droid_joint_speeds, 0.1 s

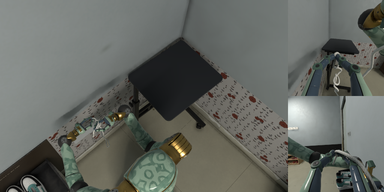R joints 23 -5 -2 111 93 -80 38, 370 29 1053, 3 97 22, 100 -3 0, 0, tips 0 -5 98, 0 5 99. L joints 45 22 -37 71 123 -64 7, 470 -4 938, 4 -100 -4, -100 -4 0, 0, tips 0 3 98, 0 -5 99. Torso joints 360. Camera -98 225 2291, 32 -34 -88, -68 -73 4

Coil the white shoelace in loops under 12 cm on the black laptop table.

[0.00, 0.00, 0.00, 0.00, 0.00, 0.00, 0.00, 1.00, 0.000, 0.000, 0.000, 0.000, 0.000, 0.000, 0.08, 0.28, -0.12, 0.20, -0.23, -0.03, 0.25, 1.00, 0.000, 0.140, 0.050, 0.000, -0.150, 0.070, 0.000]
